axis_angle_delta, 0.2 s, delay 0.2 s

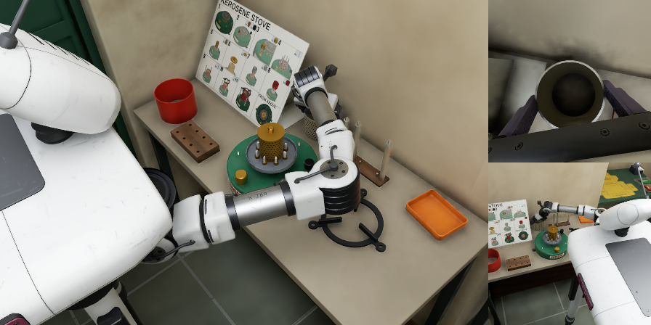R 855 208 874, 44 24 -87, 47 -88 0, 99. Base. Camera 152 -546 1773, 34 59 -73, 82 -56 -8

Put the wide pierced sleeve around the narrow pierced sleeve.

position: 0.0 -0.1 3.2; gripper: 8.9
base: 0.0 0.0 0.0
